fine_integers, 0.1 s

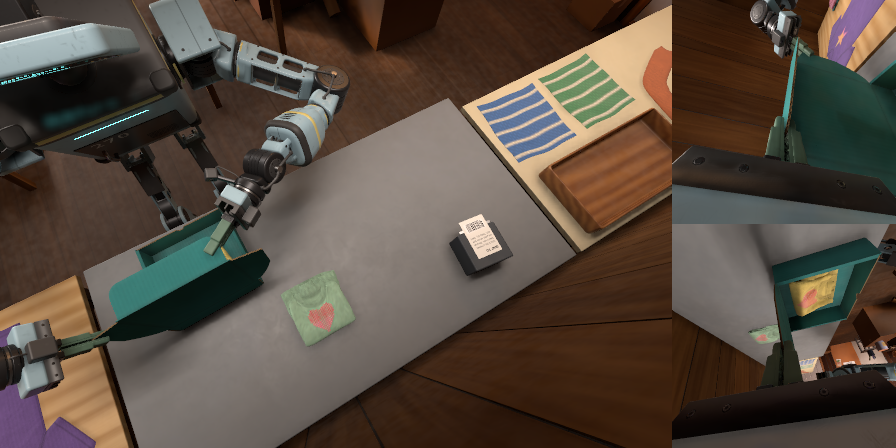R 600 -181 265, 0 65 -76, -100 0 0, 3. L 557 85 312, 57 -82 -2, -4 0 -100, 3. Base. Camera 822 201 956, -28 19 -94, 49 87 2
60009,-18116,26485,-18151,18137,6685,271,55660,8492,31247,-6239,19007,-18784,262,0,0,0

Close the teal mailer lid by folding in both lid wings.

59996,-18164,26480,-18136,18209,6675,465,55673,8498,31599,-7030,19539,-18881,461,1,15,0
